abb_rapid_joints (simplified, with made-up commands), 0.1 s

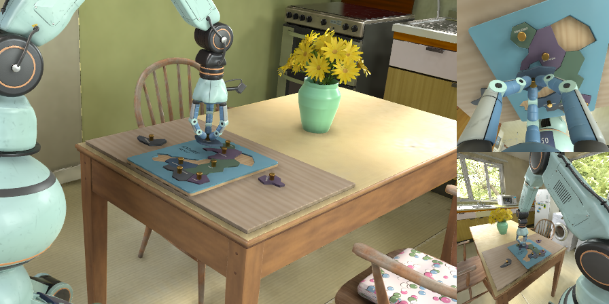R joints 17 28 105 5 38 124, 440 -143 76, 0 0 -100, -82 -58 0, 8, tips 0 -11 145, 11 6 145, -10 6 145. Torso joints 188. Base. Camera -706 -1003 598, 76 53 -37, 59 -81 6
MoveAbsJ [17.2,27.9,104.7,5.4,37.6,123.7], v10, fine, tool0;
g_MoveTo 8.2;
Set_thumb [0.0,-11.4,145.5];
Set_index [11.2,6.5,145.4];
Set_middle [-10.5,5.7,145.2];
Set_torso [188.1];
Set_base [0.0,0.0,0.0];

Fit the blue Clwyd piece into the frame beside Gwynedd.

MoveAbsJ [21.1,31.2,98.3,5.7,40.5,138.7], v300, fine, tool0;
g_MoveTo 0.1;
Set_thumb [0.0,-0.9,140.2];
Set_index [-3.3,-1.7,137.3];
Set_middle [4.2,-2.2,136.7];
Set_base [-0.1,0.2,0.0];
